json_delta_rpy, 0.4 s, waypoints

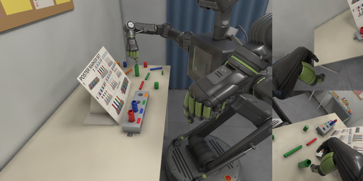R 352 -391 133, 1 -1 -100, 6 100 -1, 26, tips 15 18 125, 15 76 126, 6 44 74, -10 41 66, -22 39 59. L 342 432 302, 0 -1 -100, -100 9 0, 26, tips 16 -18 124, 15 -76 125, 6 -44 74, -10 -40 66, -22 -39 60. Base. Camera 544 728 599, -13 -84 -53, -98 20 -8

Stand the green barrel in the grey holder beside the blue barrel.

{"right": {"position": {"x": -2.4, "y": -11.5, "z": -3.1}, "rotation": {"roll": -0.3, "pitch": 0.3, "yaw": -1.2}, "thumb": {"thumb_x": 0.1, "thumb_y": 0.1, "thumb_z": 0.0}, "index": {"index_x": 0.0, "index_y": -0.1, "index_z": 0.0}, "middle": {"middle_x": 0.0, "middle_y": -0.1, "middle_z": -0.6}, "ring": {"ring_x": 0.0, "ring_y": 0.0, "ring_z": 0.2}, "little": {"little_x": 0.2, "little_y": 0.0, "little_z": 0.0}}, "left": {"position": {"x": 0.1, "y": 0.1, "z": -0.1}, "rotation": {"roll": 0.0, "pitch": 0.1, "yaw": 0.0}, "thumb": {"thumb_x": -0.2, "thumb_y": 0.1, "thumb_z": 0.0}, "index": {"index_x": 0.0, "index_y": -0.4, "index_z": 0.2}, "middle": {"middle_x": 0.0, "middle_y": -0.1, "middle_z": 0.2}, "ring": {"ring_x": -0.1, "ring_y": 0.2, "ring_z": -0.5}, "little": {"little_x": 0.2, "little_y": 0.1, "little_z": 0.0}}, "base": {"forward": 0.1, "left": 0.0, "turn_left": 0.0}}
